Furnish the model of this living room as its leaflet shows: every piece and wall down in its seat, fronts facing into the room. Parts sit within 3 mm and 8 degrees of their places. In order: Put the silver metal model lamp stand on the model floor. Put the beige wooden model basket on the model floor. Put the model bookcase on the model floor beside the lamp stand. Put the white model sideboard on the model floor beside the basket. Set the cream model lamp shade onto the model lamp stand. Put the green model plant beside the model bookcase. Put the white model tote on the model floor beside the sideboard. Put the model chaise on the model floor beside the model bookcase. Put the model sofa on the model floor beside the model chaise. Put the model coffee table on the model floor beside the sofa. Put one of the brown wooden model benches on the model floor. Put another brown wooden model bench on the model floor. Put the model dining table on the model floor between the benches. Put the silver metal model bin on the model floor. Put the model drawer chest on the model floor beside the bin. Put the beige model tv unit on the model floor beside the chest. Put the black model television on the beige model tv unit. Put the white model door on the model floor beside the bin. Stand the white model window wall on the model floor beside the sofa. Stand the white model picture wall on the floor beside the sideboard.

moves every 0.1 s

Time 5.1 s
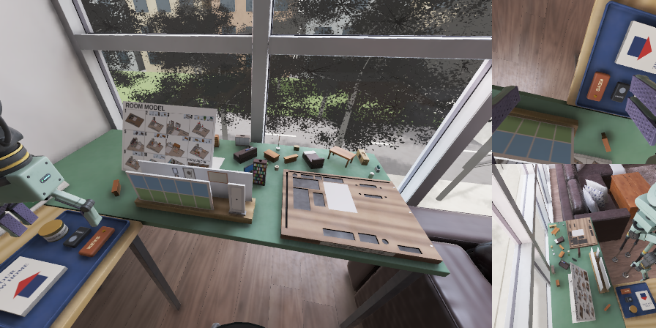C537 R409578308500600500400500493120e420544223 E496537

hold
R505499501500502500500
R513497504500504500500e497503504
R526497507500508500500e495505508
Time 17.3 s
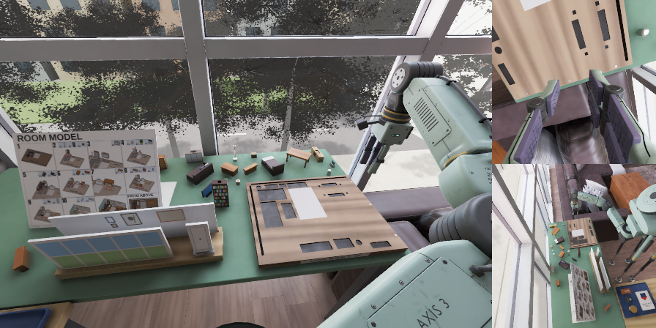C537 R596585368500600500521500598036e576552285 E496537

B555530420
B553529424
B549528429
B544525434
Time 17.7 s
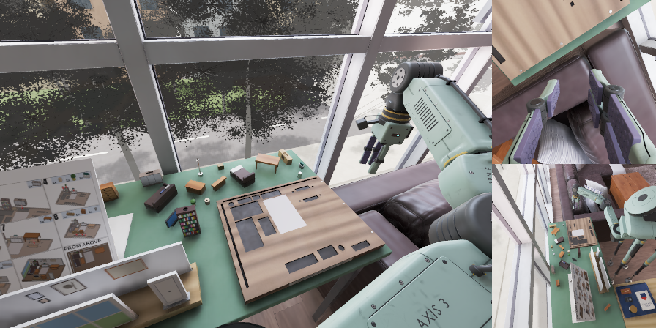C537 R596585368500600500521500598036e576552284 E496537

B540523441
B533519451
B526515461
B517510474
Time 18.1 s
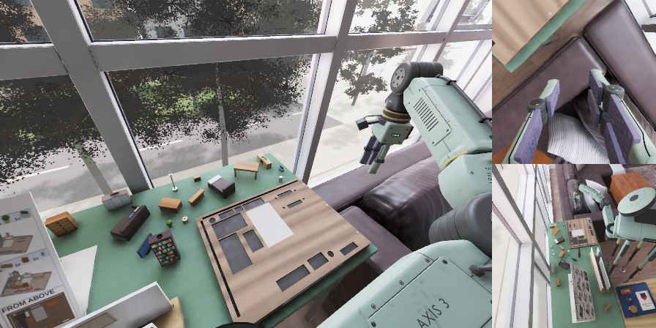C537 R596585368500600500521500598036e577552284 E496537

B509506486
hold
hold
hold
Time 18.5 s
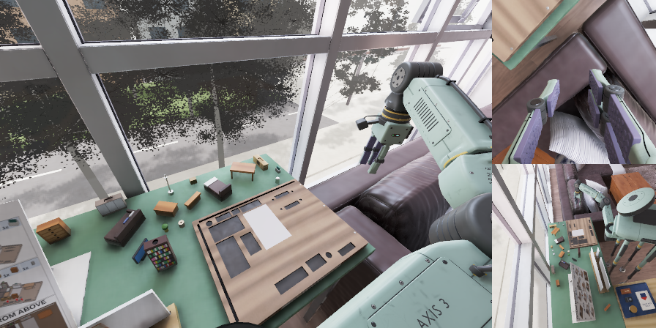C537 R596585368500600500521500598036e577552285 E496537

hold
hold
R491498500500499500500
R481497501500497500500
R468498503500495500500
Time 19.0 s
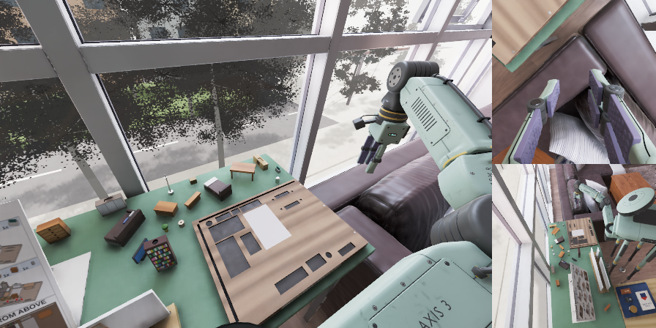C537 R593585368500600500520500598036e577552284 E496537

R456500504500494500500e501500498
R444503504500493500500e500499500
R436504505500491501500e498499503
R433504505500491501500e496500509
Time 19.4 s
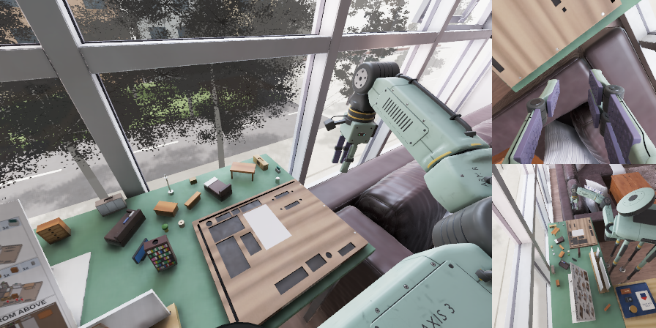C537 R571585370501600500510500600036e577552284 E496537

R432504505500491501500e494501514
R429505505500490501500e491500518
R431505505500491501500e488499522
R431504505500491501500e485498525
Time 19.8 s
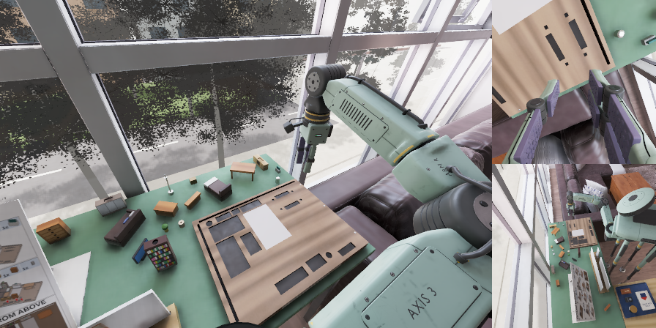C537 R543587372500600500497500600036e573551291 E496537

R430504505500490501500e482498528
R432504505500491500500e479498530
R430504505500491501500e475497532
R432504505500491501500e473497531
